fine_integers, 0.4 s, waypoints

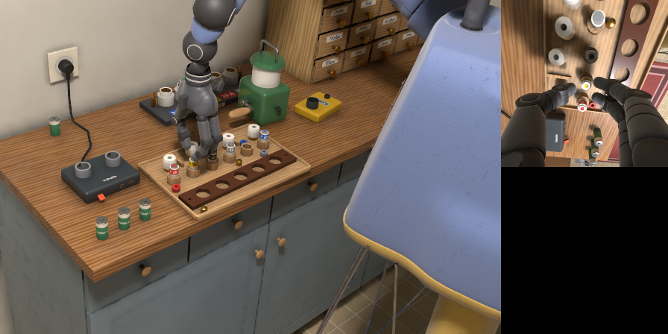R 572 154 946, 0 1 -100, -98 19 0, 28, tips 0 -26 177, 15 24 178, -15 24 178. Camera -201 1221 1817, 41 -71 -57, -83 -55 9
57224,15439,94591,-20016,24146,38,2807,0,-2615,17680,1517,2438,17806,-1517,2446,17771

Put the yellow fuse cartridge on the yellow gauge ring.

57219,15553,91623,-20014,24149,48,2826,0,-2625,17678,1517,2382,17796,-1517,2456,17766
